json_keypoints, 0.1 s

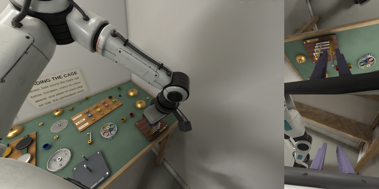R 243 -161 702, 13 88 -46, 99 -14 0, 30. L 413 83 964, 15 22 -96, -84 55 0, 24. Base. Camera 150 31 1361, 72 28 -64, 36 -93 0
{"right": {"points": [227.8, -266.8, 757.2, 218.6, -157.5, 702.4, 268.0, -164.7, 702.5]}, "left": {"points": [395.2, 56.1, 1079.6, 394.6, 94.8, 963.9, 431.3, 70.8, 964.0]}, "base": [0.0, 0.0, 0.000]}

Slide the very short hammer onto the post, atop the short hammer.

{"right": {"points": [227.7, -266.5, 757.1, 218.5, -157.3, 702.3, 267.9, -164.5, 702.4]}, "left": {"points": [395.2, 57.3, 1110.8, 394.7, 95.9, 995.1, 431.4, 71.9, 995.2]}, "base": [-0.2, 0.0, 0.000]}
